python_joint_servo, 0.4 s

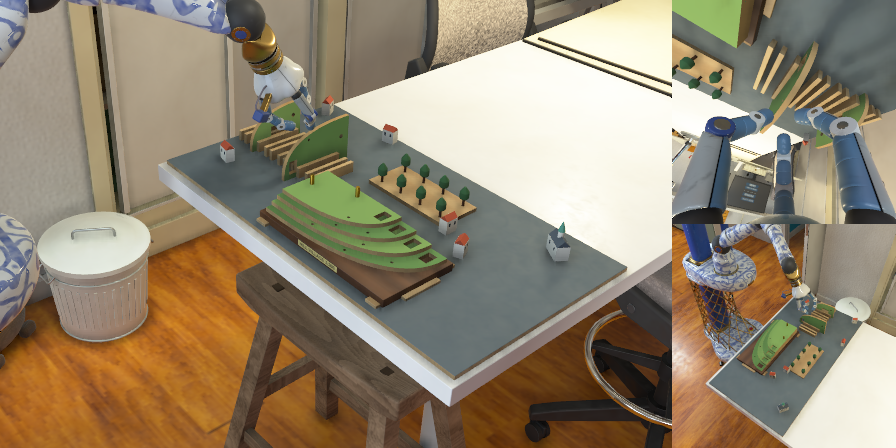R joints -24 50 -55 79 -116 -49 45, 725 -64 123, 50 1 -86, -2 100 0, 28, tips 0 -22 147, 19 11 147, -19 11 146. Torso joints 583. Base. Camera -175 -1209 864, 55 63 -55, 77 -64 4
arm.servo_j([-0.426, 0.875, -0.959, 1.372, -2.031, -0.852, 0.777])
arm.gripper.move(0.028)
arm.move_thumb(0.000, -0.022, 0.147)
arm.move_index(0.019, 0.011, 0.147)
arm.move_middle(-0.019, 0.011, 0.146)
torso.move(0.583)
base.move(0.000, 0.000, 0.000)

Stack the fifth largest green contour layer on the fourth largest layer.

arm.servo_j([-0.412, 0.896, -0.946, 1.354, -2.018, -0.844, 0.774])
arm.move_thumb(0.000, -0.023, 0.146)
